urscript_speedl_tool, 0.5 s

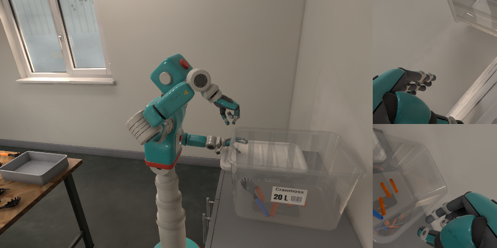R 116 290 640, 9 100 0, 100 -9 1, 1, tips 10 23 82, 10 39 83, 4 29 49, -6 26 44, -14 26 39. L 253 630 1059, 81 50 -29, -48 86 17, 57, tips 11 -2 84, 14 -69 82, 2 -70 83, -9 -70 80, -18 -67 68. Camera 681, -2 41 91, 100 5 0

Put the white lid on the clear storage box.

speedl(in_tool([0.000, 0.000, 0.000, 0.00, 0.00, 0.00]), a=5) # right
rq_move(248) # right
set_thumb([0.000, 0.000, 0.000]) # right
set_index([0.000, 0.000, 0.000]) # right
set_middle([0.000, 0.000, 0.000]) # right
set_ring([0.000, 0.000, 0.000]) # right
set_little([0.000, 0.000, 0.000]) # right
speedl(in_tool([0.007, 0.033, -0.066, 0.00, 0.00, 0.00]), a=5) # left
rq_move(0) # left
set_thumb([-0.001, 0.009, -0.008]) # left
set_index([0.000, 0.000, 0.000]) # left
set_middle([0.000, 0.000, 0.000]) # left
set_ring([0.000, 0.000, 0.000]) # left
set_little([0.000, 0.000, 0.000]) # left
